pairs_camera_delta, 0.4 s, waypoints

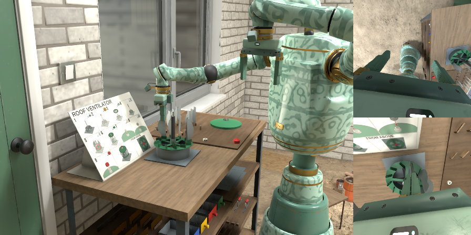R -63 3 1618, 0 96 29, 30 -28 91, 1. L 259 -123 1089, 0 96 28, -69 -20 69, 110. Base. Camera 621, 0 -96 -28

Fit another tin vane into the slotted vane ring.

R: position x=+15 y=-2 z=+7 rotation rx=-0.1 ry=+12.4 rz=+3.5 grip=-1 | L: position x=+0 y=+0 z=+0
